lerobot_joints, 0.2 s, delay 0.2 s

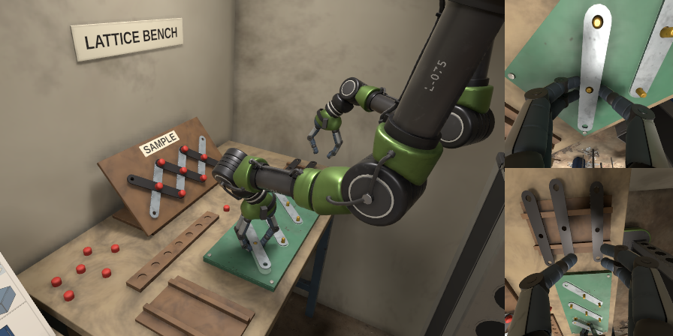R joints 34 -17 111 25 -62 139, 372 -370 119, -1 0 -100, -100 -2 1, 34, tips 0 -26 145, 12 25 146, -12 25 146. L joints -15 2 76 33 -99 60, 404 80 25, 1 3 -100, -70 -71 -2, 23, tips 0 21 145, 12 -19 147, -12 -19 147. Torso joints 816. Base. Camera 119 702 613, 39 -79 -47, -88 -46 5
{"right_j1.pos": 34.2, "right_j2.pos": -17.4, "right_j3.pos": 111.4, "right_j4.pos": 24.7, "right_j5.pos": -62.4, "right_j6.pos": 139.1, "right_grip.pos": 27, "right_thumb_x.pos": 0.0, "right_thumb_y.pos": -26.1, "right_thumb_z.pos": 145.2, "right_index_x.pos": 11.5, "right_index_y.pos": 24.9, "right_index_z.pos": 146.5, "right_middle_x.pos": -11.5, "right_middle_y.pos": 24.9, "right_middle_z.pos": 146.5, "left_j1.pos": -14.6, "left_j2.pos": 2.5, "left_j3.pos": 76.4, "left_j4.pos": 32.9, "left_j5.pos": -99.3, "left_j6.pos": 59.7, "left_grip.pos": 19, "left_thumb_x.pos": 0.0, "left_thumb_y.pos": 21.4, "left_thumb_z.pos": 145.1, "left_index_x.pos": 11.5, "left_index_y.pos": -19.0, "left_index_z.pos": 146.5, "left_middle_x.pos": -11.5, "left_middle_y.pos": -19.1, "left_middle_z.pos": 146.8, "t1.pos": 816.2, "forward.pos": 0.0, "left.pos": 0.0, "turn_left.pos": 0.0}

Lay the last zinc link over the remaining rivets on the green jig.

{"right_j1.pos": 34.1, "right_j2.pos": -17.4, "right_j3.pos": 111.3, "right_j4.pos": 24.6, "right_j5.pos": -62.4, "right_j6.pos": 139.2, "right_grip.pos": 27, "right_thumb_x.pos": 0.0, "right_thumb_y.pos": -26.3, "right_thumb_z.pos": 145.2, "right_index_x.pos": 11.5, "right_index_y.pos": 24.7, "right_index_z.pos": 146.1, "right_middle_x.pos": -11.5, "right_middle_y.pos": 24.7, "right_middle_z.pos": 146.1, "left_j1.pos": -14.6, "left_j2.pos": 3.0, "left_j3.pos": 74.6, "left_j4.pos": 32.8, "left_j5.pos": -98.3, "left_j6.pos": 59.0, "left_grip.pos": 7, "left_thumb_x.pos": 0.0, "left_thumb_y.pos": 12.7, "left_thumb_z.pos": 142.2, "left_index_x.pos": 11.5, "left_index_y.pos": -12.0, "left_index_z.pos": 144.1, "left_middle_x.pos": -11.5, "left_middle_y.pos": -11.7, "left_middle_z.pos": 144.3, "t1.pos": 816.2, "forward.pos": 0.0, "left.pos": -0.1, "turn_left.pos": 0.0}
